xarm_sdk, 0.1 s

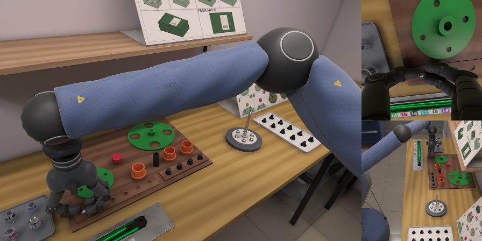R 704 353 15, -1 0 -100, -10 -100 1, 13, tips 0 -19 158, 15 16 160, -15 16 160. Base. Camera 262 327 574, 71 -43 -55, -48 -87 6
arm.set_servo_cartesian([704.0, 352.5, 15.1, 179.7, 0.5, -5.5])
arm.set_gripper_position(71)
arm.move_thumb(0.0, -19.0, 158.3)
arm.move_index(15.2, 16.0, 160.0)
arm.move_middle(-15.2, 16.3, 160.0)
base.move(0.0, 0.0, 0.0)

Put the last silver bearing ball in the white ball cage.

arm.set_servo_cartesian([704.2, 352.4, 14.9, 179.7, 0.5, -5.5])
arm.set_gripper_position(33)
arm.move_thumb(0.0, -15.5, 158.3)
arm.move_index(15.2, 11.0, 160.0)
arm.move_middle(-15.2, 12.9, 160.0)
base.move(-0.1, -0.1, 0.0)
